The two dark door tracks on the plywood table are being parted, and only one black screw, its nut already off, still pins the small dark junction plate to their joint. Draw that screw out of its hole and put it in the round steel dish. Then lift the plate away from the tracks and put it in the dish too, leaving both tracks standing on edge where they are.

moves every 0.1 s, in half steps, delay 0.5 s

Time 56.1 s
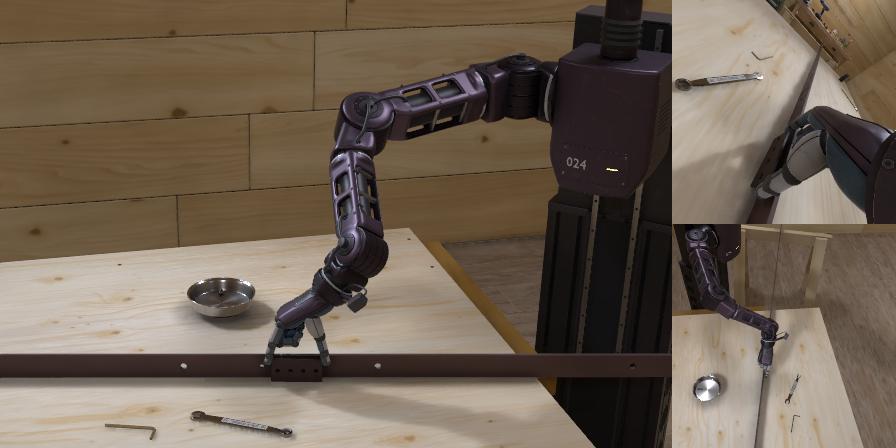C522 R492709629500600500400500498053t513494604i513583605m506537560r492534554l482533548e518633689

Rm500500497r499500498l500500498
hold
Rr500500498l500501498
hold
R502498500m500501499r500501498
R502496500
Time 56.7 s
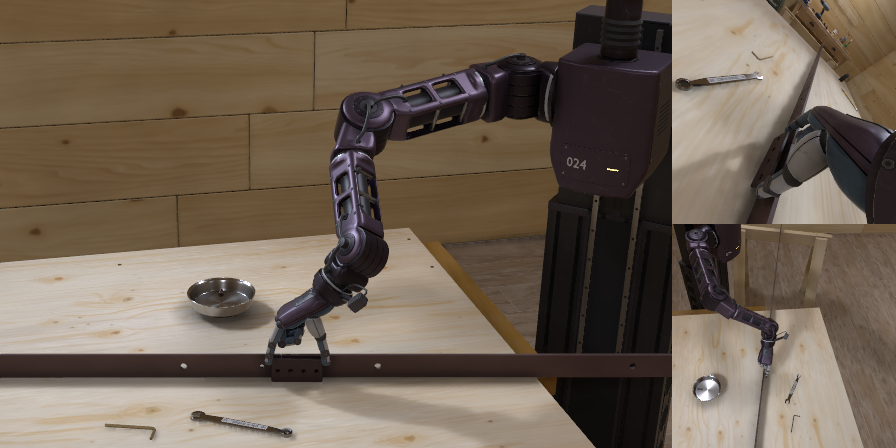C522 R492709629500600500400500498052t513495604i513583605m506537557r492534551l482533546e518633689

R502494500
R502492500
hold
R504492499
hold
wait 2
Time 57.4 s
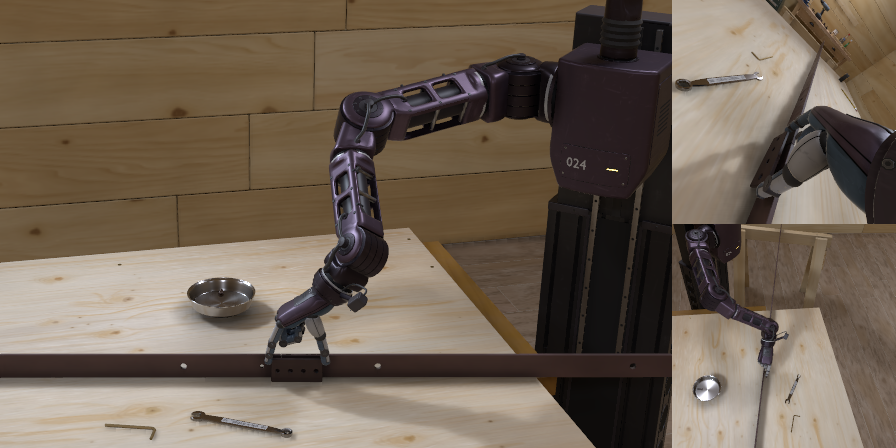C522 R492709629500600500400500498053t513495604i513583605m506538553r492535548l482534543e518633690

hold
R502496502
Rt502513502m500500499r500501499l500501499
hold
hold
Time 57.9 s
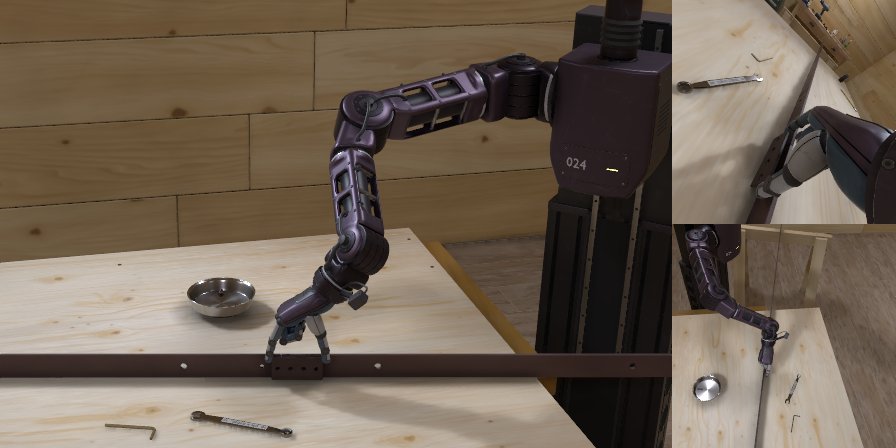C522 R492708629500600500400500498053t513495604i513583605m506538553r492535548l482534543e518632689

R502490498
R503480494t499514502
R503466492
R503456494
R500442498e495464507
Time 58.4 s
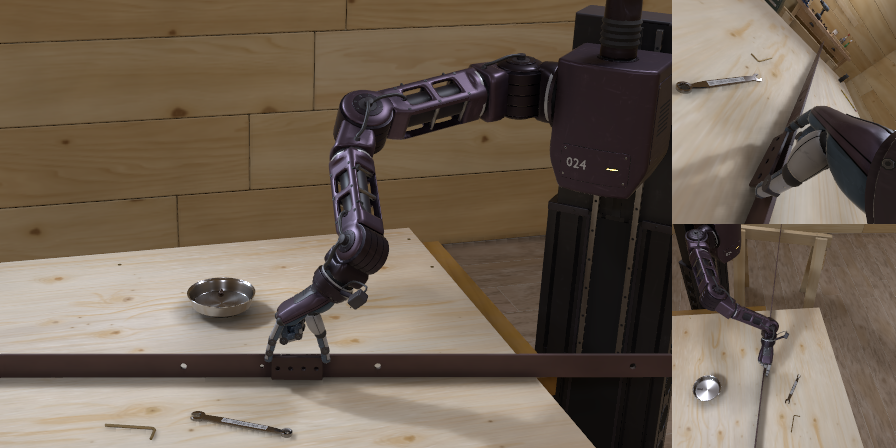C522 R492708629500600500400500498053t514495605i513583605m506538553r492536547l482535543e517632690

R496436503498500500500
R480452530
R464476560
R451494583500498500500
R448500590498498500500
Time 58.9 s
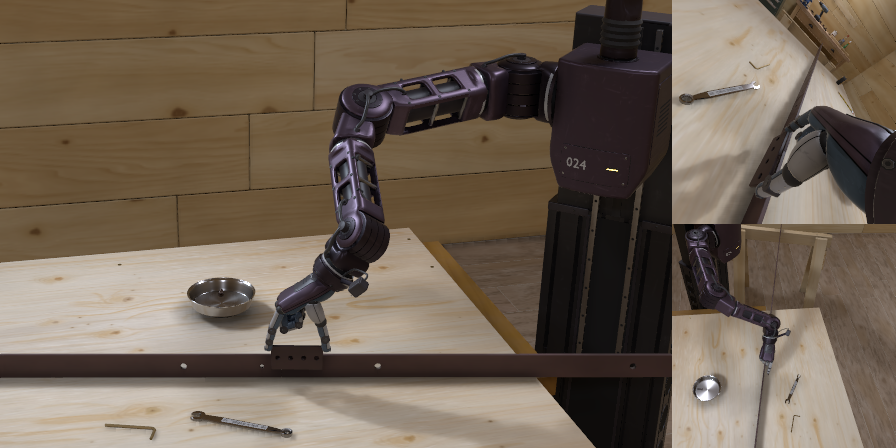C522 R492700627500600500400500498053t513495605i513583605m506538552r492536547l482535543e517628690

R448504592
R448504590
R448502590
R446502590e494498582
R446502592498500502500
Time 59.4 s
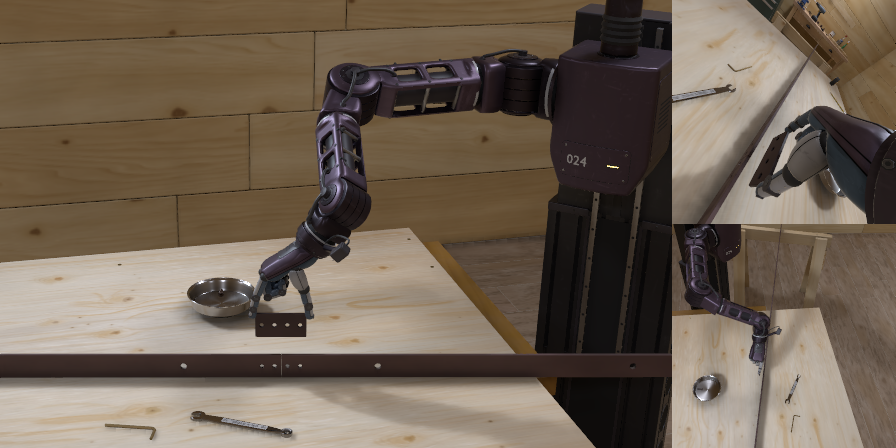C522 R483694642500600499400500498053t513495605i513583605m506538552r492536547l482535543e511624706

R448504590
R451502586
R454502579500498500500
R461502568
R471504551498500500500
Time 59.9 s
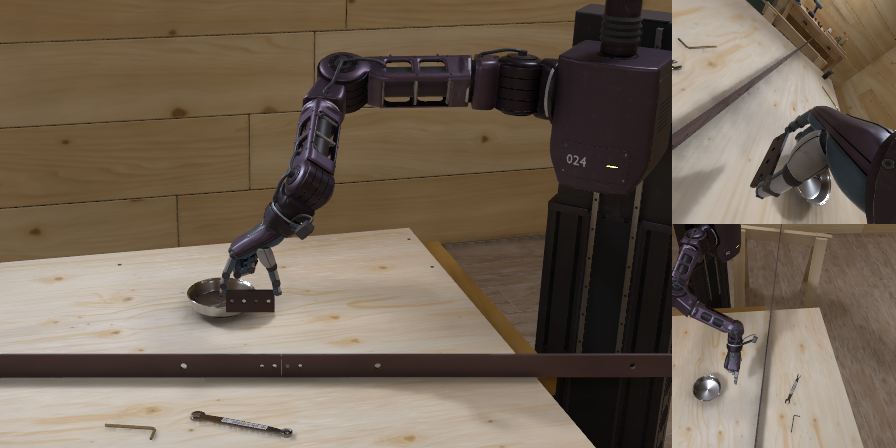C522 R469695664500600498400500497053t513495605i513583605m506538552r492536547l482535543e509624727

R482508532
R492512515
hold
hold
R502498500
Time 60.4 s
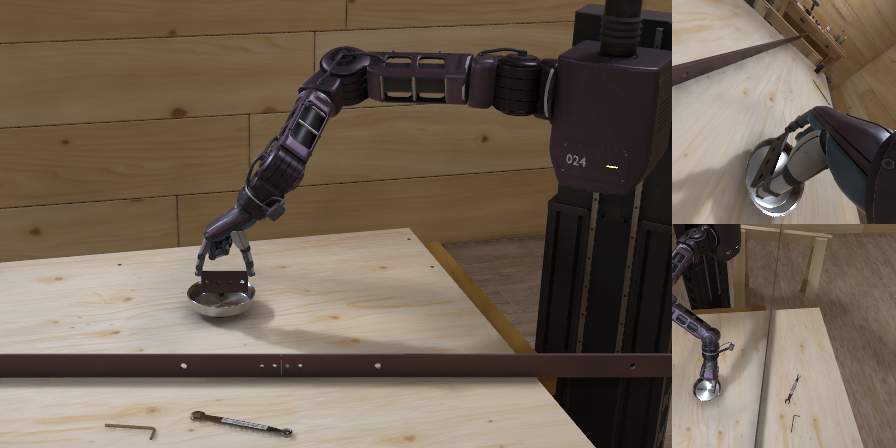C522 R458696683500600497400500497053t513495605i513583605m506538552r492536547l482535543e511626741

hold
hold
R504508501e500514502
R504516501
R504524501
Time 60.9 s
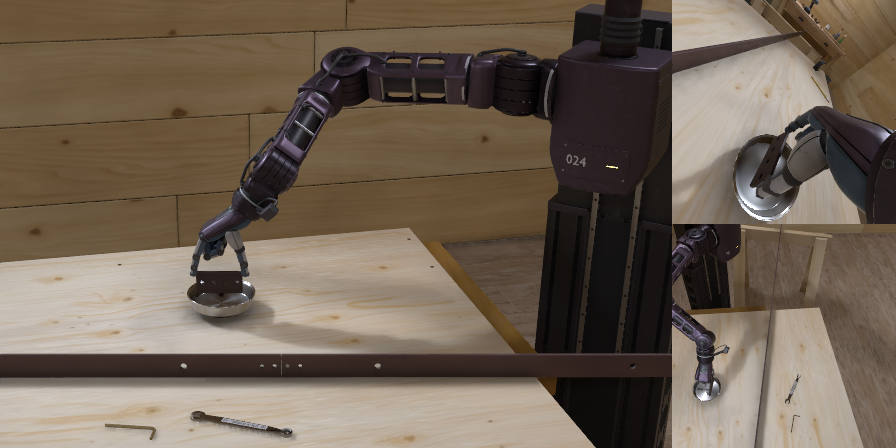C522 R457698685500600496400500497053t513495605i513583605m506538552r492536547l482535543e511626742

R504526501
R504524502496500499500
R503518504492500501500
R501508508488500500500
R503504508486500500500
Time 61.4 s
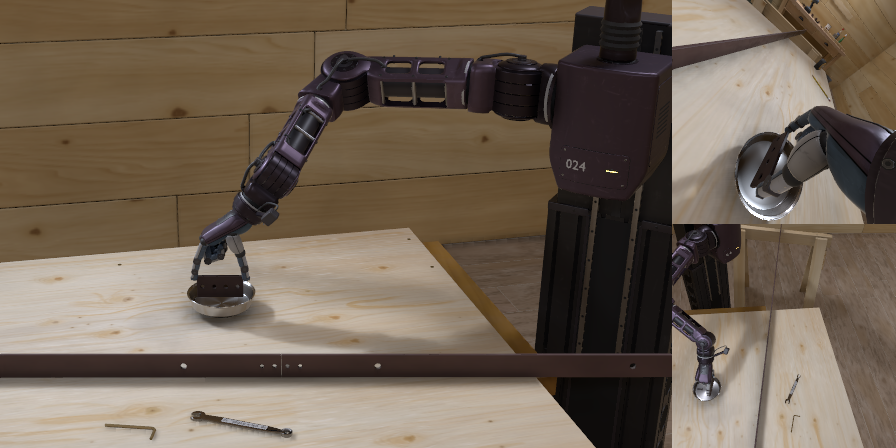C522 R457701685500600496400500497053t513495605i513583605m506538552r492536547l482535543e511629742

R503498506486500500500
R503498504490500499500
R502498502494500499500
hold
hold
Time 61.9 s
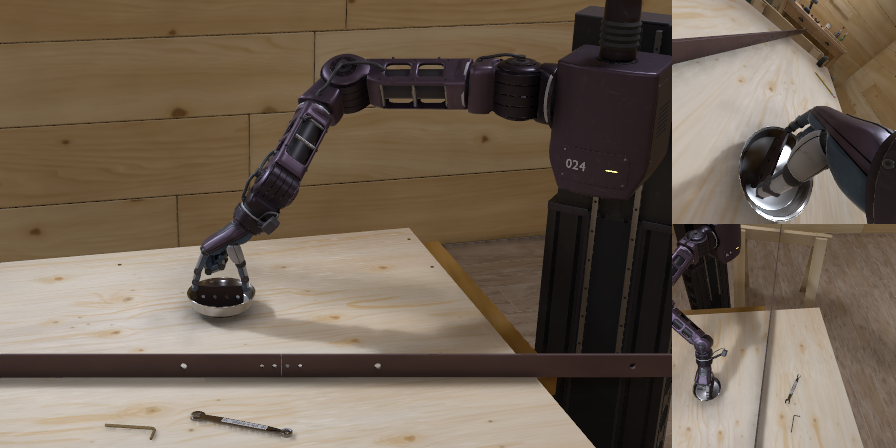C522 R457706686500599489400500497053t513495605i513583605m506538552r492536547l482535543e511630743

hold
hold
hold
R502500498
hold
hold
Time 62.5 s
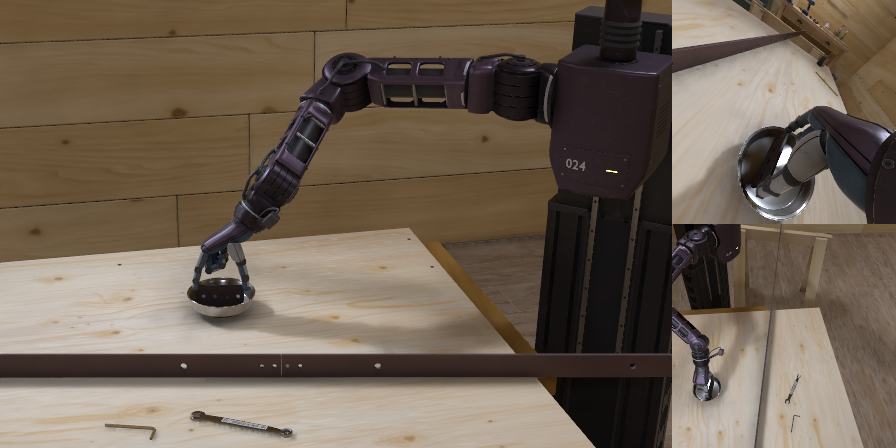C522 R457706687500599484400500497053t513495605i513583605m506538552r492536547l482535543e512630745

hold
R501500504496500499500t500512502i500488502
R501500506488500500500t500511502
R500502512478500499500t500510502i500489502
R502504516470500498500i500490502
R502506518470500498500t500510502
R502506514476500499500i500491502m500500501
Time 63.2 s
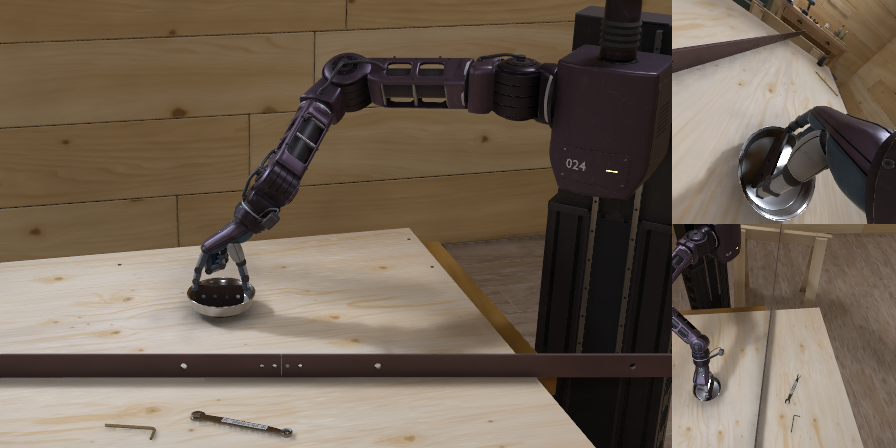C522 R457706686500599484400500497053t513495605i513583605m506538552r492536547l482535543e512630745

R502508512484500500500t500509502l500500501
R502512514r500500501
R502516514
R500516512
R501516510
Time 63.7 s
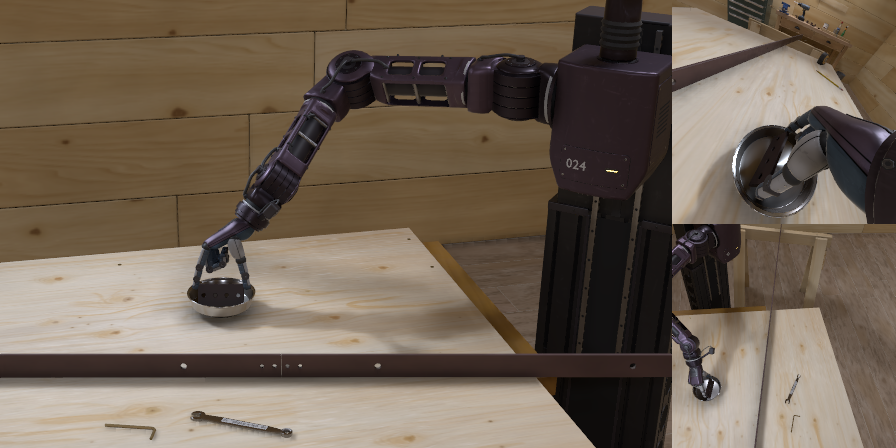C522 R457707690501593463400500497054t513494605i512584605m506538553r492536547l482535543e515630753

R501514506
R502508502
hold
hold
hold
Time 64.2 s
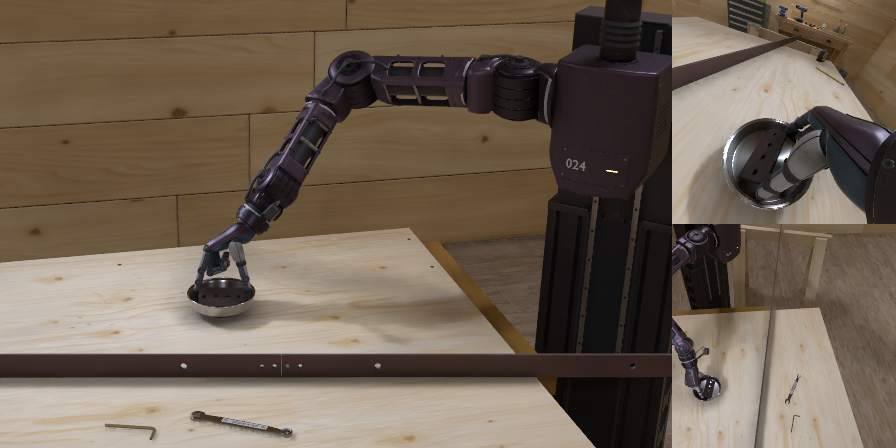C522 R457710693501591460400500497054t512494605i512583606m506538553r492536548l482535543e515631754

Rt499504501i500496501
Rt499500500i500499500
R500498500t500499500i500501500
hold
hold
hold
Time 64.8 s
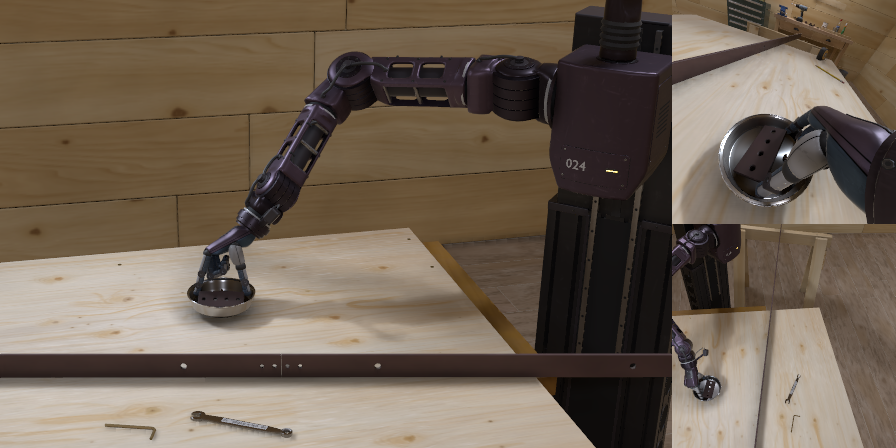C522 R457711694501591460400500497053t514495605i512583606m506538553r492536548l482535543e515631753

R502488500
R502478498t499500500
R502462498
R504452499498500502500t499497499i500504499m500499503r500500501l500499502
R509450505496508503500t500496499m500500505r500500503l500499503
R513454508491518505500m500500505r500499503l501498505
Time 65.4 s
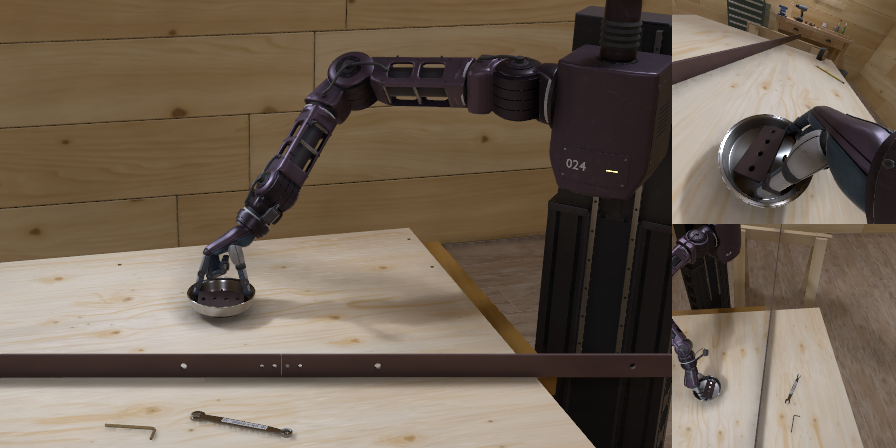C522 R457711694501591460400500497054t514494605i512584606m506538553r492536548l482535543e515631753

R517456510487526506500t500498499i501502499m500500505r500497504l500499503
R519454508485530508500m500499504r500498503
R521454511483532508500r500499503l500500501
R521456511483532508500i500503499m500500502l501500501
R521456511483532508500r500501502l501500502e519504527
